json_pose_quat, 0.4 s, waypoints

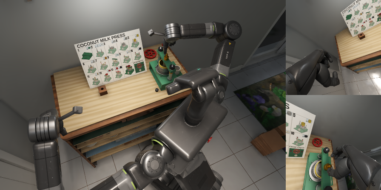R 393 -327 269, 0 0 -100, 58 -81 0, 40, tips 15 19 124, 24 75 125, 6 75 125, -10 41 64, -21 39 57. L 372 369 321, 0 0 -100, -98 18 0, 21, tips 17 -22 107, 17 -72 108, 6 -43 74, -10 -40 66, -22 -39 60. Base. Camera -56 354 977, 37 -41 -83, -73 -69 1
{"right": {"position": [0.393, -0.327, 0.269], "rotation": [0.001, -0.952, -0.306, -0.001], "gripper": 0.040, "thumb": [0.015, 0.019, 0.124], "index": [0.024, 0.075, 0.125], "middle": [0.006, 0.075, 0.125], "ring": [-0.010, 0.041, 0.064], "little": [-0.021, 0.039, 0.057]}, "left": {"position": [0.372, 0.369, 0.321], "rotation": [0.001, 0.639, -0.769, -0.002], "gripper": 0.021, "thumb": [0.017, -0.022, 0.107], "index": [0.017, -0.072, 0.108], "middle": [0.006, -0.043, 0.074], "ring": [-0.010, -0.040, 0.066], "little": [-0.022, -0.039, 0.060]}, "base": [0.000, 0.000, 0.000]}

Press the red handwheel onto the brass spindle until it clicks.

{"right": {"position": [0.547, -0.282, 0.297], "rotation": [0.002, -0.892, -0.453, 0.000], "thumb": [0.014, 0.019, 0.124], "ring": [-0.010, 0.041, 0.066], "little": [-0.022, 0.040, 0.060]}, "left": {"position": [0.373, 0.369, 0.320], "little": [-0.021, -0.039, 0.060]}, "base": [0.000, 0.000, -0.001]}
